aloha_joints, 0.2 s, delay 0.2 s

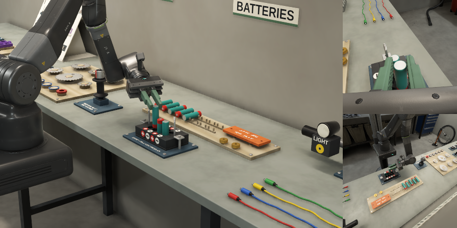R joints -16 55 101 -54 83 -20, 469 -109 123, -24 -91 -34, -97 26 0, 20. Torso joints 503. Camera -532 -1463 693, 58 74 -34, 79 -62 1
[-0.281, 0.967, 1.771, -0.949, 1.452, -0.342, 0.18, 0.503]

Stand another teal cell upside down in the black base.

[-0.276, 0.975, 1.773, -0.954, 1.445, -0.334, 0.08, 0.503]
